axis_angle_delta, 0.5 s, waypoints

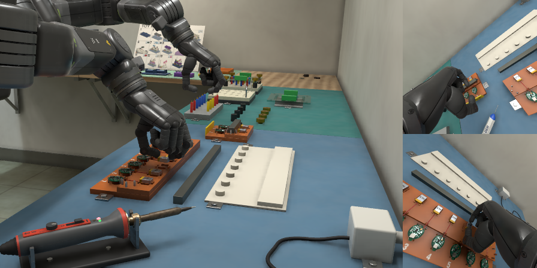R 483 35 812, 0 0 -100, 100 -1 0, 7, tips 18 31 107, 18 61 109, 7 43 68, -10 41 61, -22 40 55. L 483 338 892, 0 0 -100, -100 0 0, 13, tips 18 -27 107, 17 -67 108, 7 -44 74, -10 -40 66, -21 -39 60. Base. Camera 726 -719 1066, -22 94 -25, 97 23 3

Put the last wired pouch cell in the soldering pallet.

right position: -0.2 0.0 -0.4; rotation: 0.26 0.95 0.17 1.6; gripper: 0.3; thumb: 0.0 0.1 -0.2; index: 0.0 -0.4 -0.1; middle: 0.0 0.0 0.0; ring: 0.0 0.0 0.0; little: 0.0 0.0 0.0
left position: 0.1 0.0 0.0; rotation: 0.22 -0.28 -0.93 0.1; gripper: 1.3; thumb: 0.0 -0.1 0.0; index: 0.0 0.0 0.0; middle: 0.0 0.0 0.0; ring: 0.0 0.0 0.0; little: 0.1 -0.1 -0.1
base: 0.0 0.0 0.0
